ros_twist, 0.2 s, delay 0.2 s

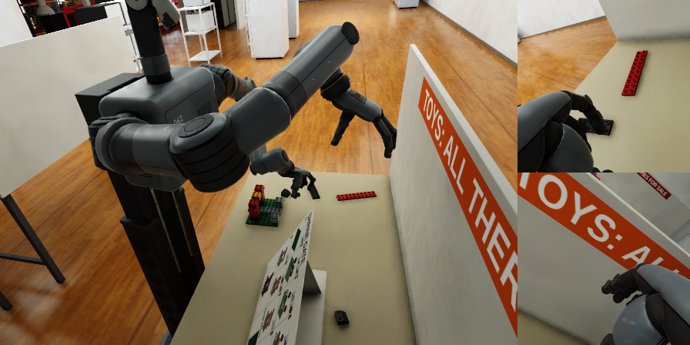R 537 50 1238, 0 0 -100, 100 0 0, 96, tips 17 -13 122, 29 106 123, 6 107 125, -18 107 121. L 316 331 844, 9 -6 -99, -35 -94 2, 26, tips 17 -17 108, 27 -75 109, 6 -43 75, -13 -40 67. Base. Camera 590 -631 1606, -36 76 -55, 92 37 -9

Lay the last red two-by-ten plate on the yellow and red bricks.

right_twist: {linear: {x: 0.000, y: 0.000, z: 0.000}, angular: {x: 0.00, y: 0.00, z: 0.00}}
right_gripper: {position: 0.096}
right_thumb: {thumb_x: 0.000, thumb_y: 0.000, thumb_z: 0.000}
right_index: {index_x: 0.000, index_y: 0.000, index_z: 0.000}
right_middle: {middle_x: 0.000, middle_y: 0.000, middle_z: 0.000}
right_ring: {ring_x: 0.000, ring_y: 0.000, ring_z: 0.000}
left_twist: {linear: {x: 0.192, y: 0.119, z: -0.038}, angular: {x: -0.04, y: -0.11, z: 1.06}}
left_gripper: {position: 0.026}
left_thumb: {thumb_x: 0.000, thumb_y: 0.000, thumb_z: 0.000}
left_index: {index_x: 0.000, index_y: 0.000, index_z: 0.000}
left_middle: {middle_x: 0.000, middle_y: 0.000, middle_z: 0.000}
left_ring: {ring_x: 0.000, ring_y: 0.000, ring_z: 0.000}
cmd_vel: {linear: {x: 0.000, y: 0.000}, angular: {z: 0.00}}
